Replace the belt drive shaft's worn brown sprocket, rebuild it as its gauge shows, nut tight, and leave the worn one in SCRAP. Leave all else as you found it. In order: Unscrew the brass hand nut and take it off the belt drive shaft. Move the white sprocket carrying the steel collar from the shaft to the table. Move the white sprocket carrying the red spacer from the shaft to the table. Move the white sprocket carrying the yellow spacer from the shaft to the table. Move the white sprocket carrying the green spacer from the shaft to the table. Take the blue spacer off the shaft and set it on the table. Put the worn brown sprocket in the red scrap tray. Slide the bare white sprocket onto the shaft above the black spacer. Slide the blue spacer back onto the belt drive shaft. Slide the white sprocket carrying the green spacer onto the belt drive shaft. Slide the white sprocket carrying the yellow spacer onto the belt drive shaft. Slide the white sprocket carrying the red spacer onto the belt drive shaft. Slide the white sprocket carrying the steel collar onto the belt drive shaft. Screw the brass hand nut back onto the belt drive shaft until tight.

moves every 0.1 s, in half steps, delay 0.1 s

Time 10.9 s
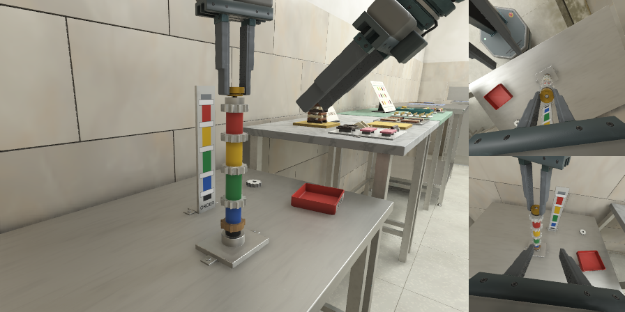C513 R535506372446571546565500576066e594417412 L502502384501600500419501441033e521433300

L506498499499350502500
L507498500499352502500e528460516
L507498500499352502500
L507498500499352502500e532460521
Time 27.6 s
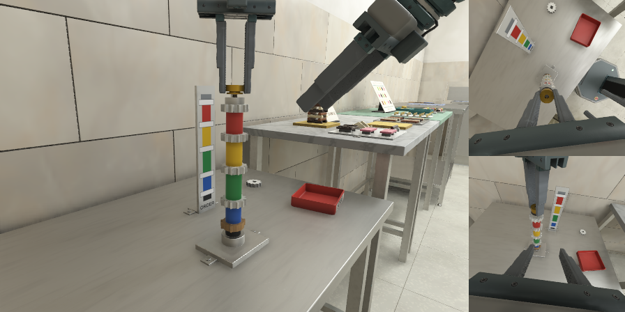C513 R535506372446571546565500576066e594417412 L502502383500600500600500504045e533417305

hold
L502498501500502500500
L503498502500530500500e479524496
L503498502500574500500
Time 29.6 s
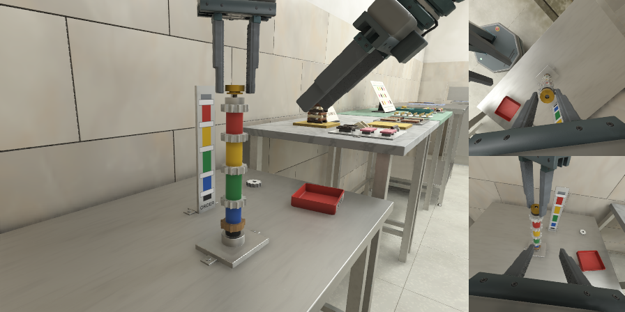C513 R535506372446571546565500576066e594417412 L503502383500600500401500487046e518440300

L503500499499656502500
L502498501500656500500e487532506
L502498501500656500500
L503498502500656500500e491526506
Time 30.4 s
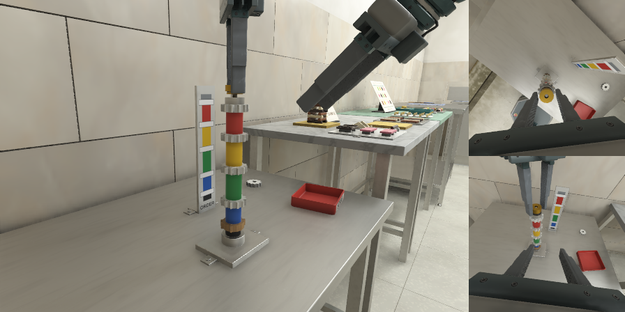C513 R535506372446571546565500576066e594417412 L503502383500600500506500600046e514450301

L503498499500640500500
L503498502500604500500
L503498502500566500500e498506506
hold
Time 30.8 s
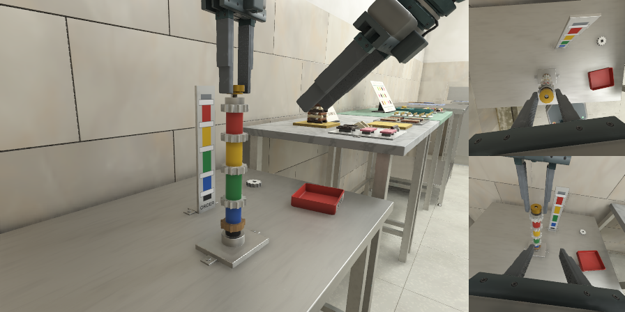C513 R535506372446571546565500576066e594417412 L503502383501600500561500579046e513452301

L503498499
hold
L503498499500500500460
L502498501500500500460
L503498502500500500460
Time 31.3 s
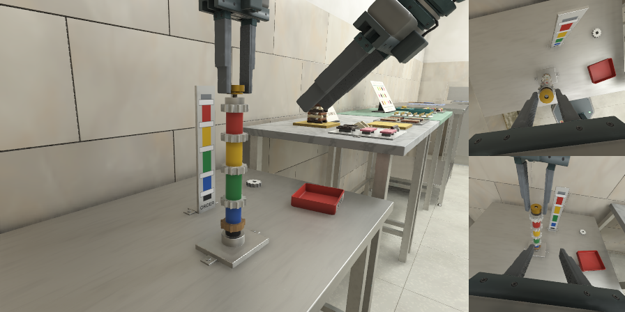C513 R535506372446571546565500576066e594417412 L503502383501600500569500573046e513452301

hold
L504498501
hold
L504498501499500502490
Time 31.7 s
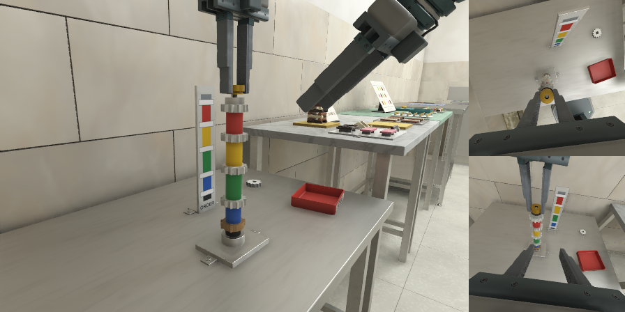C513 R535506372446571546565500576066e594417412 L502502383500600500569500573033e513452301

L504498501500500500490
L504498501502480501490
L504498501502440501500
L504496501500398500500
L504496501500372500500e506482502
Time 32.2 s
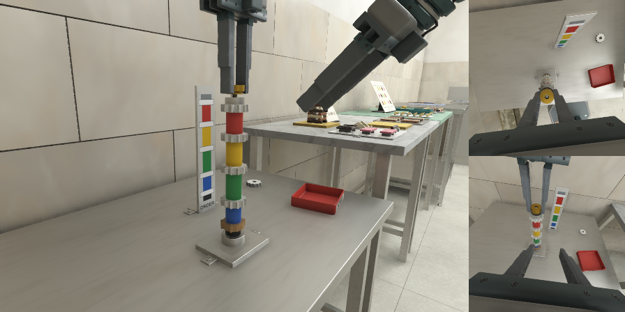C513 R535506372446571546565500576066e594417412 L502502383500600500557500582033e513452301

L504496501499358502500
L504496501499356502500
L504496501499354502500e509476501
L504496501499354502500
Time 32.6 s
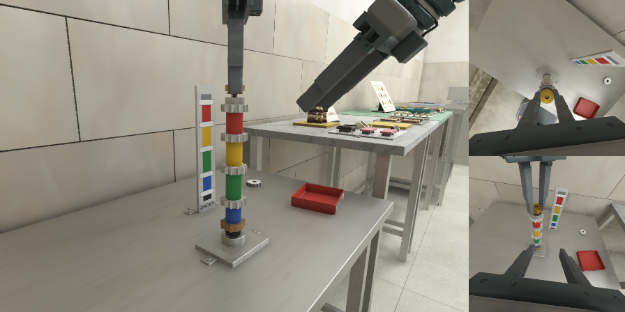C513 R535506372446571546565500576066e594417412 L502502383500600500486500599033e514449301

L504496501499354502500e512472501
L504496501499352502500
L504496501499352502500e512472503
L504496501499352502500
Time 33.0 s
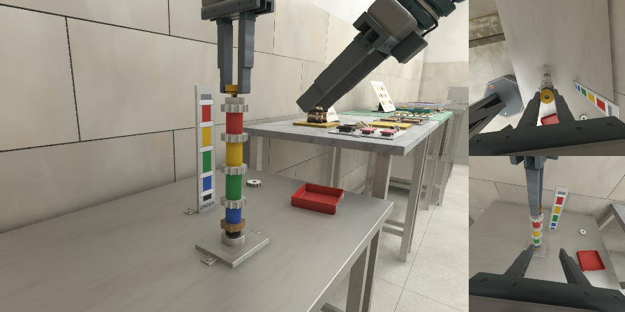C513 R535506372446571546565500576066e594417412 L502502383500600500421500561033e515445300

L504496501500354500500e514470504
L504496501500354500500
L504496501500354500500
L504498501500354500500e514470507
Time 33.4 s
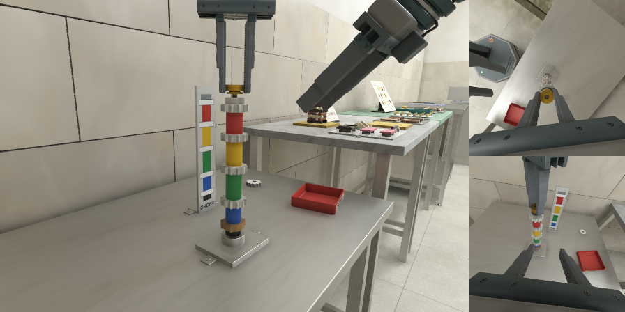C513 R535506372446571546565500576066e594417412 L502502383500600500401500487033e517440300

L504498501500352500500
L504498501500352500500
L504498501500352500500e518468509
L504498501500354500500
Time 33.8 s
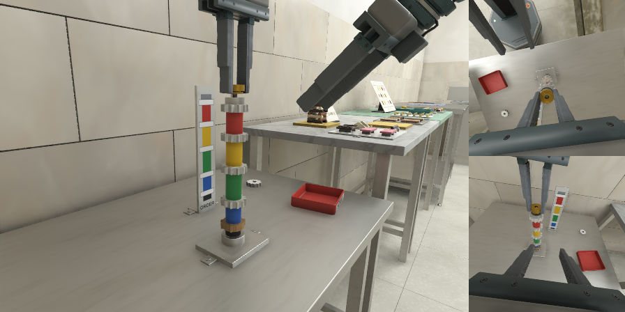C513 R535506372446571546565500576066e594417412 L502502383500600500439500421033e519436300

L504498501500354500500
L504498501500354500500e523466513
L504498501500354500500
L504498501500352500500
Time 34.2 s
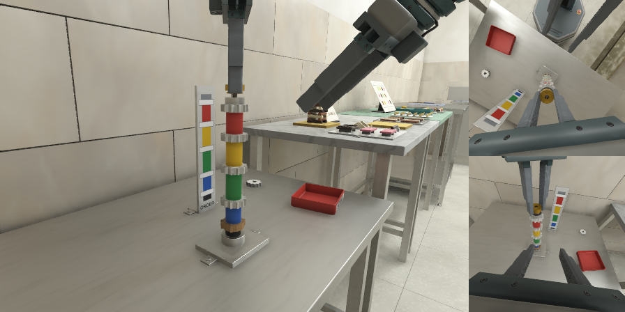C513 R535506372446571546565500576066e594417412 L502502383500600500512500401033e523430301

L504498501500352500500e527462518
L504498501500352500500
L504498501500354500500
L504498501500354500500e533462522
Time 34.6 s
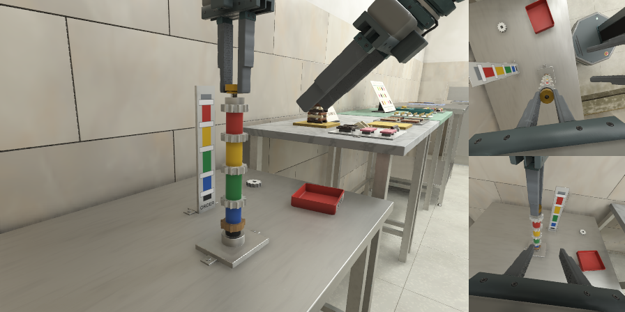C513 R535506372446571546565500576066e594417412 L502502383500600500579500439033e527424302

L504498501500374500500
L504498501500414500500
hold
L504498501500482500500
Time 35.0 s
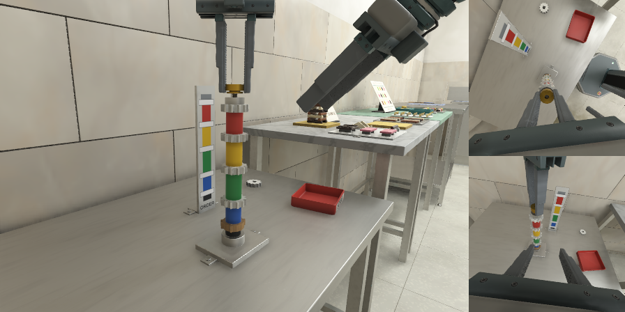C513 R535506372446571546565500576066e594417412 L502501383500600500600500496033e532418305

hold
hold
hold
L504498501500500500513
hold
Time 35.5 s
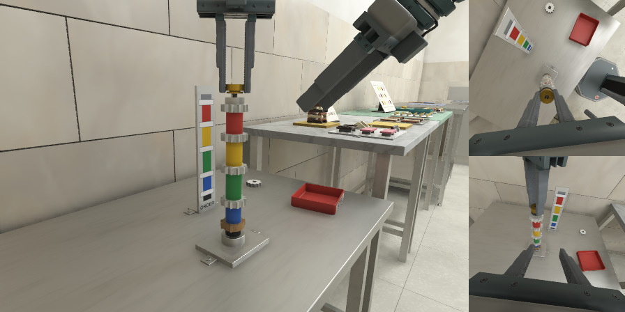C513 R535506372446571546565500576066e594417412 L502501383500600500600500501033e532418305

hold
hold
L503498499500520500500
L503498499500560500500
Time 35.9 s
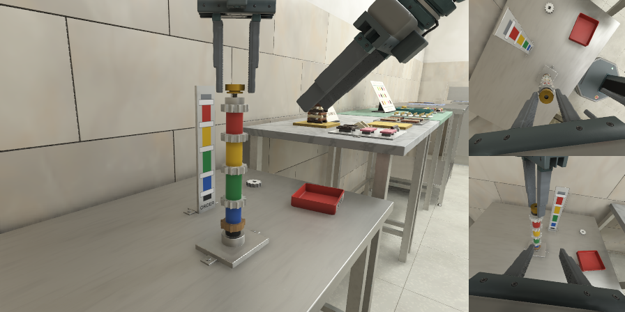C513 R535506372446571546565500576066e594417412 L503501383500600500600500501046e532418305

L504498501500600500500
L502498501500626500500e455558484
L502498501500638500500
L502498501500642500500
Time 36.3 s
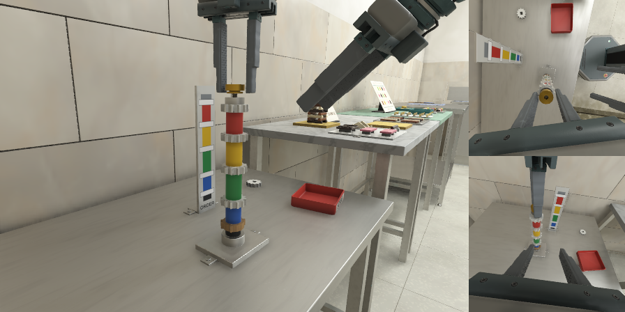C513 R535506372446571546565500576066e594417412 L503501383500600500588500453046e529422303

L502498501500644500500e468548493
L503498499499644502500
L504498501499644502500
L504498501500644500500e478538500
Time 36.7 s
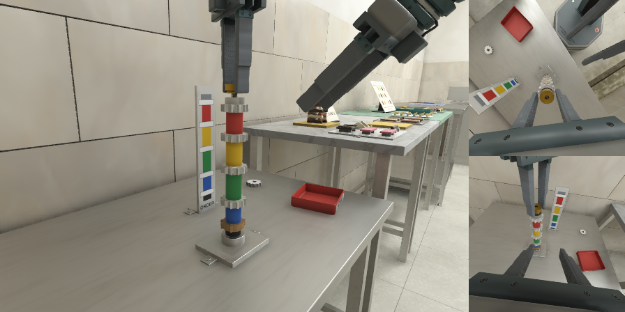C513 R535506372446571546565500576066e594417412 L503501383500600500531500405046e523430301

L503498499498644499500
L502498501500646500500
L502498501500646500500e481536504
L503498502500644500500
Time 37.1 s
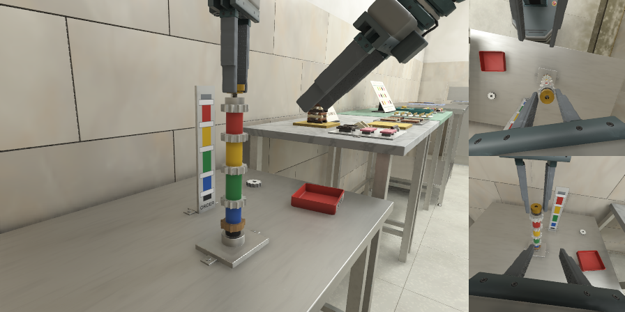C513 R535506372446571546565500576066e594417412 L503501383500600500455500410046e520435300

L504498501500644500500e489522505
L503498499499644502500
L503498499499644502500e491522503
L503498499500644500500
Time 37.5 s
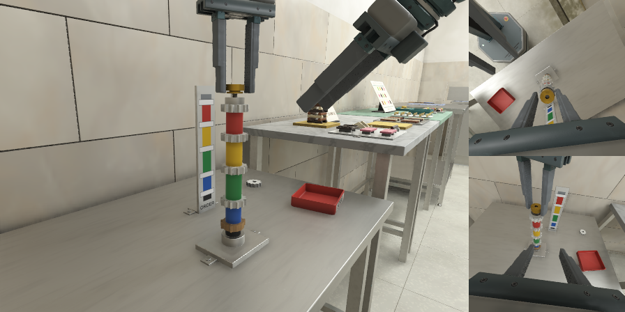C513 R535506372446571546565500576066e594417412 L503501383500600500406500467046e518439300

L503498499500644500500e487528508
L503498502498646499500
L503498502500646500500e490526508
L503498502499646502500
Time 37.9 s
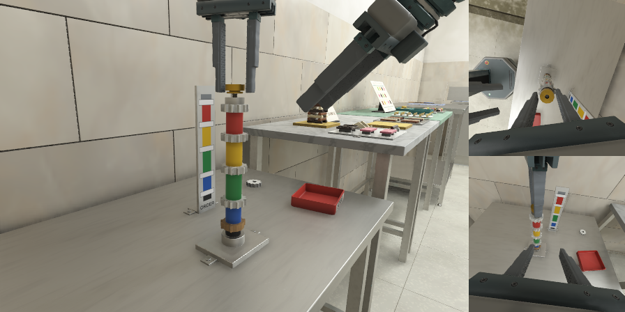C513 R535506372446571546565500576066e594417412 L502501383500600500409500542046e516443300

L504498501500644500500
L503498499500644500500e491526506
L503498499500628500500
L502498501500596500500
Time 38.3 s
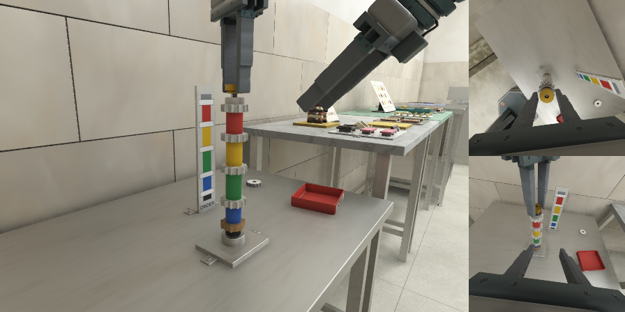C513 R535506372446571546565500576066e594417412 L503501383500600500464500593046e514448300

L502498501500562500500
L503498502
hold
hold
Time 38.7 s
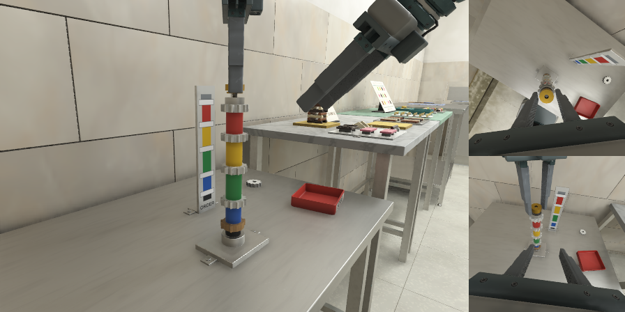C513 R535506372446571546565500576066e594417412 L502501383500600500498500600046e514450301

L503498499499502502460
L503498499499500502460
L503498499500500500460
hold
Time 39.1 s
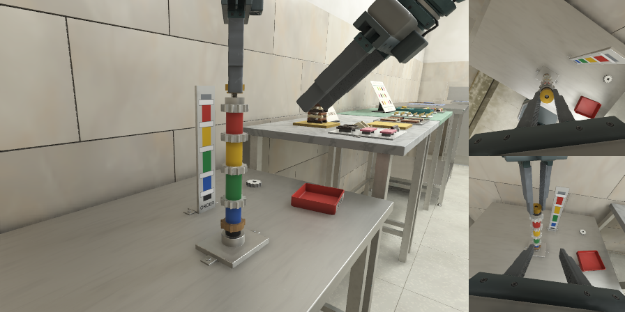C513 R535506372446571546565500576066e594417412 L502501383500600500499500600033e514450301

L503498502500480500500
L503498502500438500500e503490502
L503498502502398501500
L504498501502370501500
L504498501500358500500e510476499
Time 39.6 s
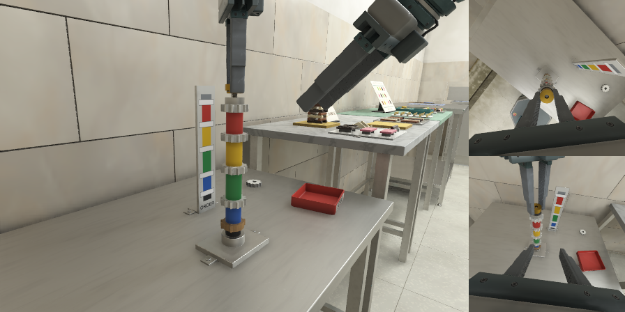C513 R535506372446571546565500576066e594417412 L502501383500600500476500597033e514448301

L504498501499354502500
L504498501499352502500
L504498501499352502500e512474501
L504496501499352502500
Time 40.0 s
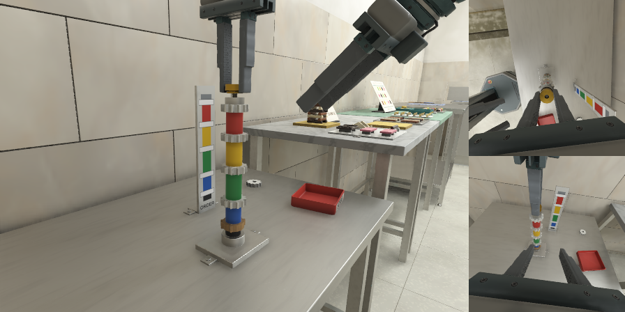C513 R535506372446571546565500576066e594417412 L502501383500600500415500553033e515445300

L504496501499352502500e515468503
L504496501499352502500
L504494501499352502500
L504494501499352502500e517468504
